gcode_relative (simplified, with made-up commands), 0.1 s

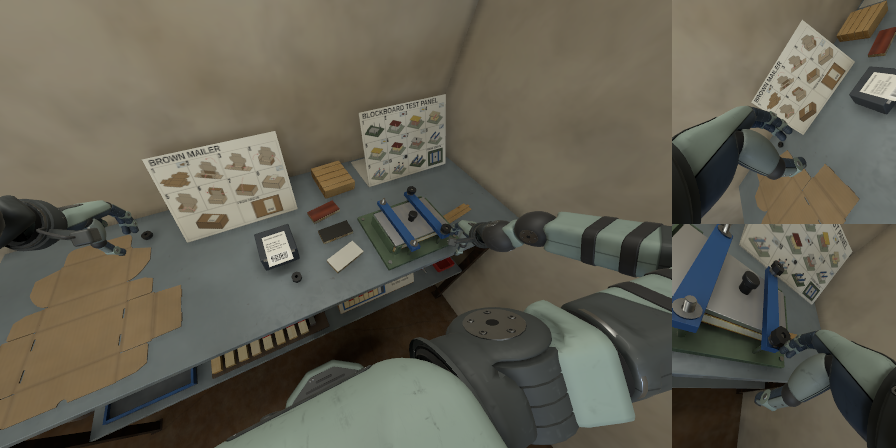R 323 -520 107, 0 1 -100, 83 -56 0, 63, tips 12 1 104, 18 75 105, 5 78 105, -8 34 55. L 482 242 350, 1 0 -100, -99 17 -1, 36, tips 12 -15 104, 20 -63 105, 6 -63 105, -8 -34 55. Base. Head -23 53. Camera 119 -30 696, 56 -23 -80, -39 -92 0

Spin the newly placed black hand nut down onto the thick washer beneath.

T1 G91 G1 X5.6 Y9.2 Z0.2 A0.0 B0.0 C0.0 S63.5
T2 G91 G1 X0.5 Y0.4 Z-0.3 A0.0 B0.0 C0.0 S35.3
